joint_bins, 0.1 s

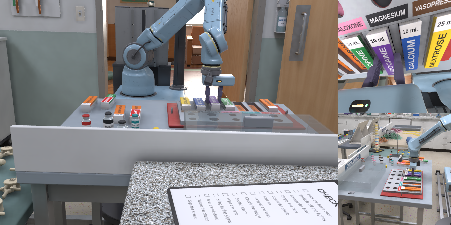R joints -78 44 -58 114 -115 -60 7, 422 279 903, 0 0 -100, 4 -100 0, 29. Torso joints 488. Base. Camera 1495 142 1189, -95 0 -30, -1 100 3

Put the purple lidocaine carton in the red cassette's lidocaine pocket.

128 129 129 128 129 129 127 96 128 128 128 128
